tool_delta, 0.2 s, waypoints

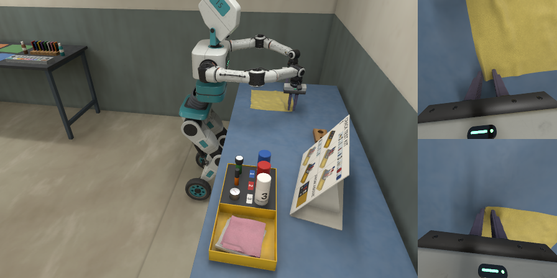R 514 874 1600, 2 100 8, -99 0 17, 19. L 555 874 1850, -1 100 -9, -99 0 17, 29. Base. Camera 888, -1 57 82, 100 1 0

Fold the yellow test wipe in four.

R501506503499499500491 L499506503500500500490 B500500500
